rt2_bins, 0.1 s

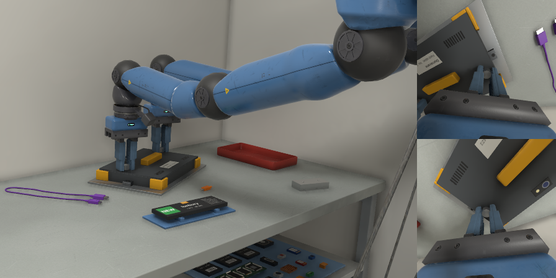R 741 -201 909, 0 0 -100, 47 88 0, 18. L 706 8 908, 0 0 -100, 47 88 0, 18. Base. Camera -172 1201 1317, 47 -86 -22, -87 -49 6

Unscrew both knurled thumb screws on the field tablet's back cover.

0 128 128 128 128 128 170 220 128 128 128 128 128 170 220 128 128 128
